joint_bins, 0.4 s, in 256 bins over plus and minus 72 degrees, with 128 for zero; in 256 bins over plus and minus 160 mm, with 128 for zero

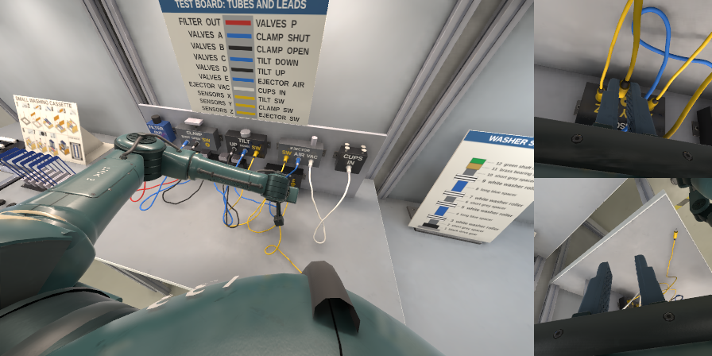R joints 120 118 -101 122 106 -97 -52, 261 -437 282, 19 34 -92, -88 47 -1, 28. L joints 75 27 -105 100 35 -68 91, 522 74 87, 58 -2 -82, 2 100 -1, 11. Torso joints 500. Base. Head 15 45. Camera 108 21 590, 68 18 -71, 26 -97 0

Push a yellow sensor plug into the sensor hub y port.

128 128 128 128 128 128 128 66 125 126 129 117 128 134 125 0 128 128 128 128 128 128
